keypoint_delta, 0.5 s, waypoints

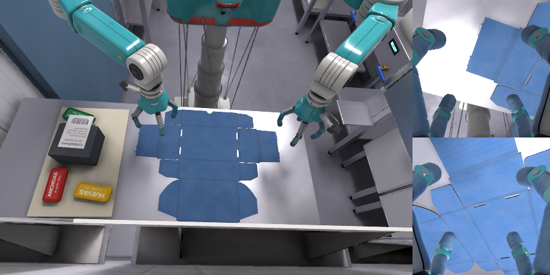R -100 618 365, 1 100 -9, 92 3 38, 92, tips 0 -55 123, 50 0 123, 0 50 123, -50 0 123. L 325 591 335, 0 99 -16, -42 -15 -90, 92, tips 0 55 124, 50 0 123, 0 -50 123, -50 0 123. Base. Camera 1649, 7 89 45, 100 -8 0

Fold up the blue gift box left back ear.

R465543434536491475458503487t500515500i485500500m500485500r519500500 L480565459578488498417497438t500485500i484500500m500516500r516500500 B500500500
